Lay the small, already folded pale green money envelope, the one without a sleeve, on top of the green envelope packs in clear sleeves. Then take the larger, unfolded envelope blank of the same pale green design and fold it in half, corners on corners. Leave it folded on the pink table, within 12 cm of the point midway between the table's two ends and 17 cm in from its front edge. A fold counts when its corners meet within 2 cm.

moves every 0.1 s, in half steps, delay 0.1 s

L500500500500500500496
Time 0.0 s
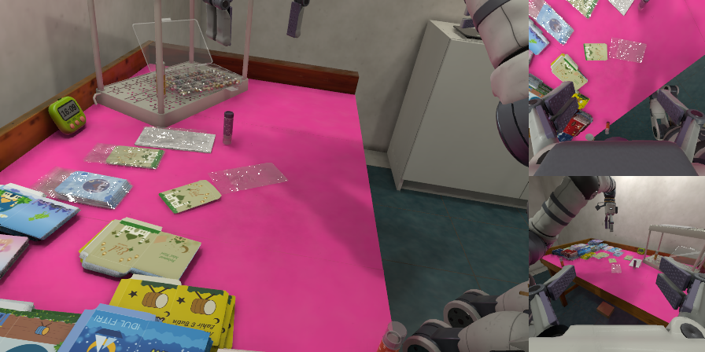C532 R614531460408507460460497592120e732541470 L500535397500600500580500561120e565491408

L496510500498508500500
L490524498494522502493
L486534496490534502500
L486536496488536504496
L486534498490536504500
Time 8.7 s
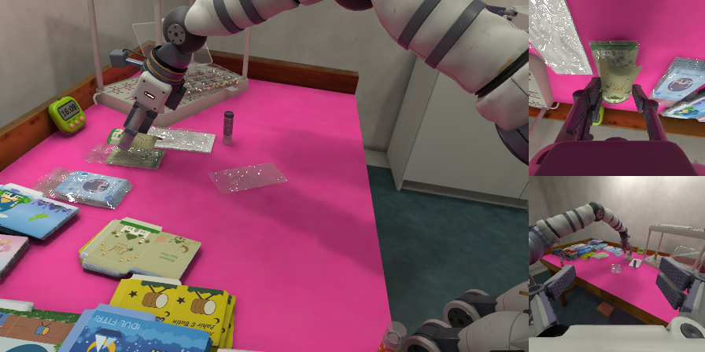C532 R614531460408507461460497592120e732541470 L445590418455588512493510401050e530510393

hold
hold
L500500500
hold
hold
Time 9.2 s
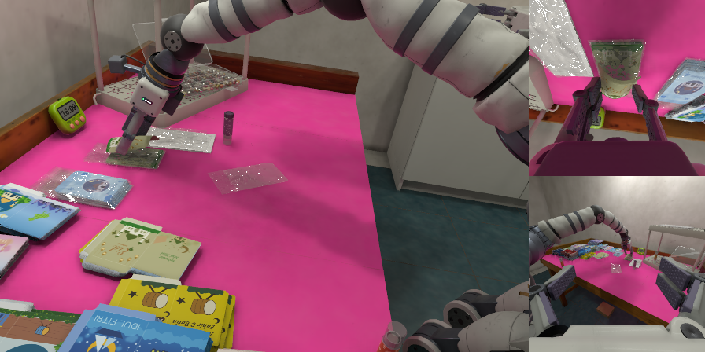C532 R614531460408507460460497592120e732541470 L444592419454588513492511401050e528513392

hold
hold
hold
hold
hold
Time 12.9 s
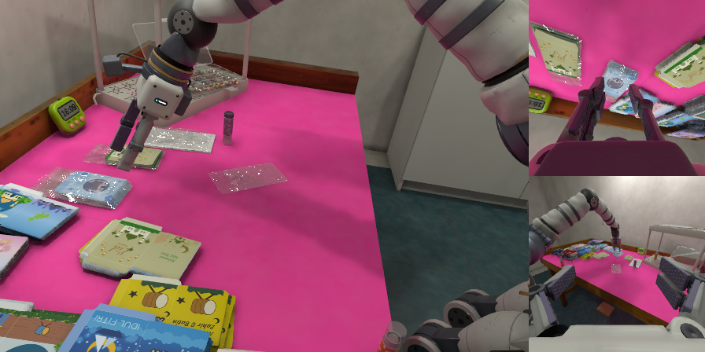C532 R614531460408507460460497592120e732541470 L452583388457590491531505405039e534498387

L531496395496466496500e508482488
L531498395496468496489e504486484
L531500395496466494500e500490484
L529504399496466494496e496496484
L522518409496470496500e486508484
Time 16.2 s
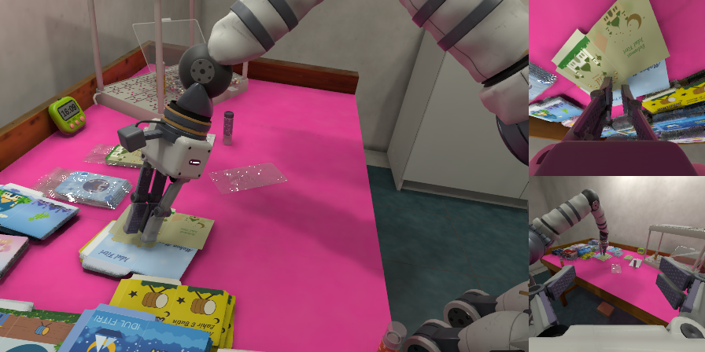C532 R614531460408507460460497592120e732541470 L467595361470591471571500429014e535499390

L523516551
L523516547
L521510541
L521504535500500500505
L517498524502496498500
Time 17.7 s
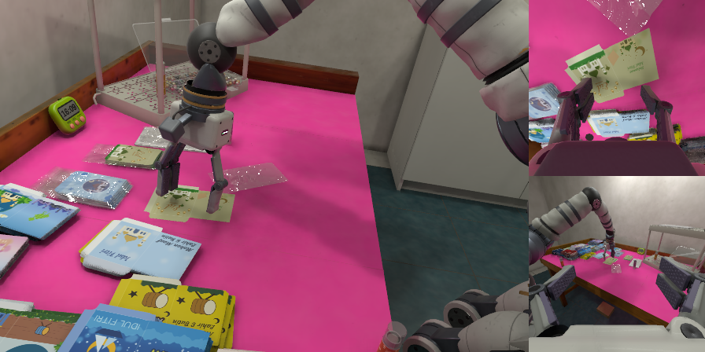C532 R614531460408507460460497592120e732541470 L478595383492599488591503458076e538498393

L502500504
hold
hold
L498504504502484498500
L498508510506470498500
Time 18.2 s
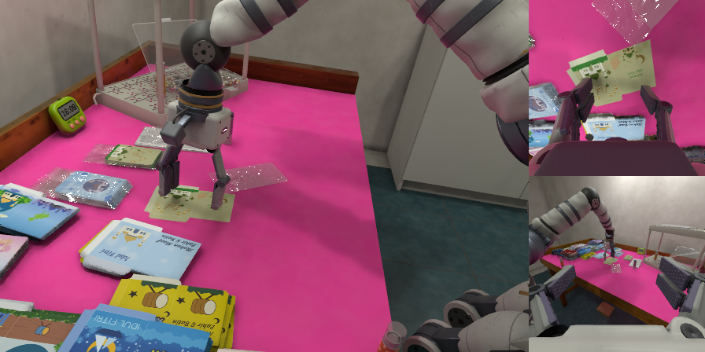C532 R614531460408507460460497592120e732541470 L479595384495600493593502464076e536498391

L498510512508464496500
L496510512508464498500
L496510510508466498500
L498514510506472498500
L500518506504484498500
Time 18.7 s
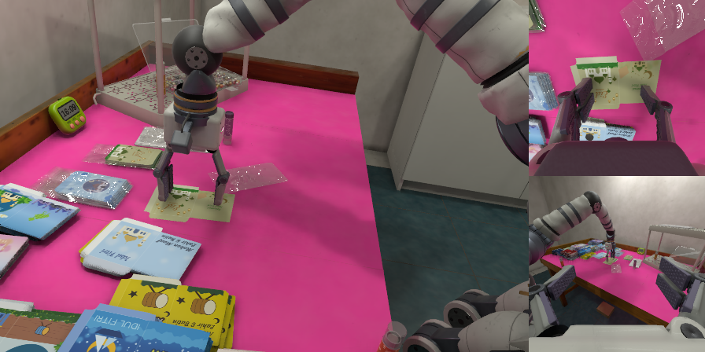C532 R614531460408507460460497592120e732541470 L478597387499600498600501493076e534501391

L500518502
L500510500
hold
L500506500500500500493
hold
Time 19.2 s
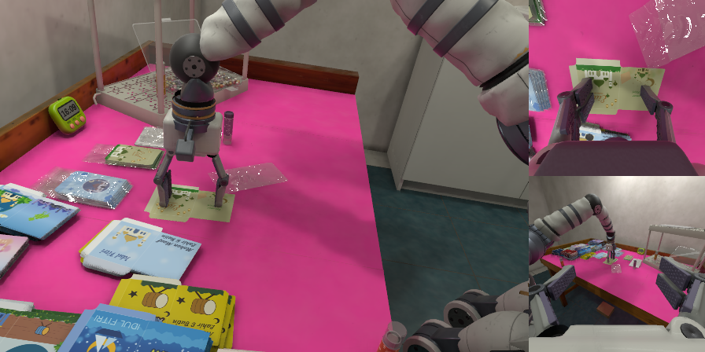C532 R614531460408507460460497592120e732541470 L478600388500600500600500500077e533503391

L500506500500500500492
hold
hold
hold
L498508500500502500493
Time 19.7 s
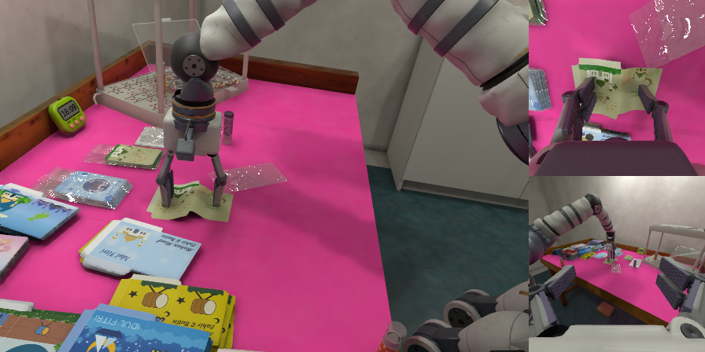C532 R614531460408507460460497592120e732541470 L479599388500600500600500501069e533503391

hold
L500508498
hold
L500508500500500500493
hold
hold
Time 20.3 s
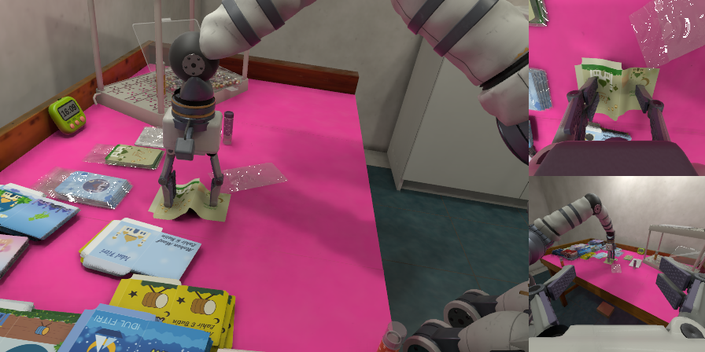C532 R615531460408507460460497592120e732541470 L478599388500600500600500500057e533502391

hold
L500508500500500500493
hold
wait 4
L500504500500500500495
L500500500500500500490e504500506
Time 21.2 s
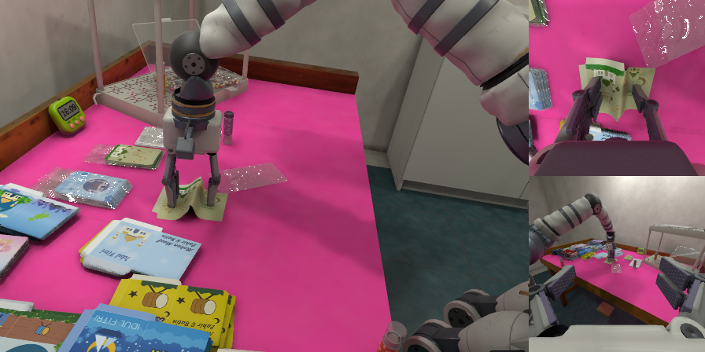C532 R614531460408507460460497592120e732541470 L478599388500600500600500501050e533502391

L500494500e506498508
L500490500500502500490
L500490498500502500495
L500488498500500500490
L500486500
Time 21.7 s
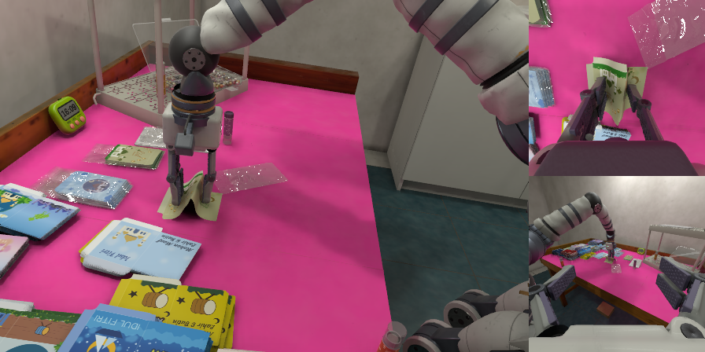C532 R614530460408507460460497592120e732541470 L478597388500600500600500500032e534502392

L500484502500500500490
L500486500
L500486500498500500494
L500486500
L500486500
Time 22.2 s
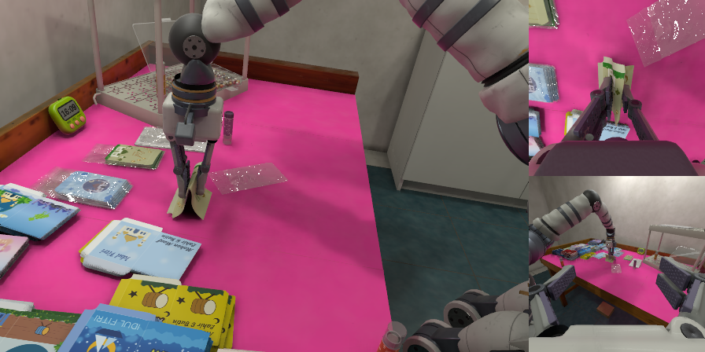C532 R614530460408507460460497592120e732541470 L478593388500600500600500500014e535500391

hold
hold
hold
L500500500500500500493
L500500500500500500493
L500500500500500500493
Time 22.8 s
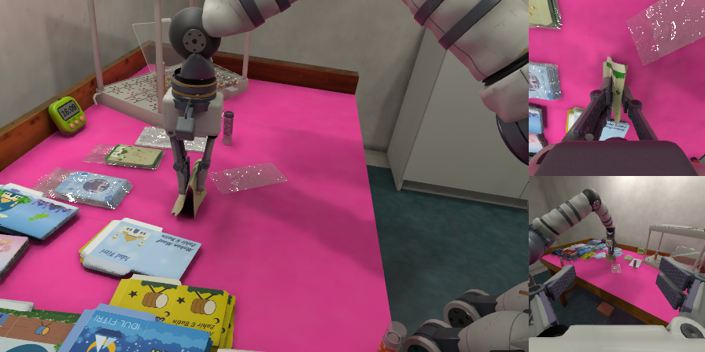C532 R614530460408507460460497592120e732541470 L478592388500600499600500501014e536499391

L500500500500500500494
hold
hold
hold
L500502500500500500495
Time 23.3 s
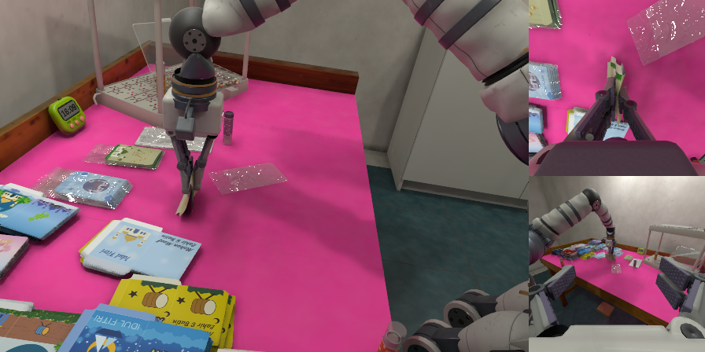C532 R614531460408507460460497592120e732541470 L478591388500600499600500501002e536499391

hold
hold
hold
hold
L512482500498492508500
L524466499494484518500
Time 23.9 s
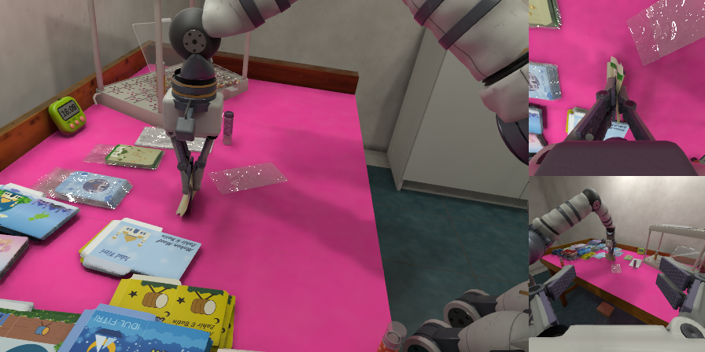C532 R614531460408507460460497592120e732541470 L479592388499600499600501501001e536499391

L536464499491480522500
L540478497487478522500
L538490495487476524500
L536498495489476524500
L536502495489476524500
